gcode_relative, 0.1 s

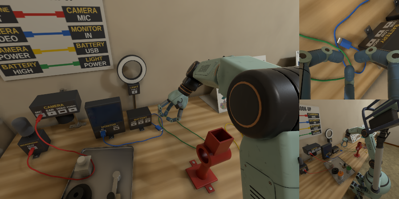R 513 -31 73, 4 52 -85, 90 35 26, 20, tips 0 -18 132, 16 9 132, -16 10 132. Base. Camera 106 182 487, 78 -26 -56, -32 -95 0

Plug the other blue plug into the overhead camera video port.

G91 G1 X1.4 Y4.9 Z-8.0 A0.0 B0.0 C2.5 S11.0
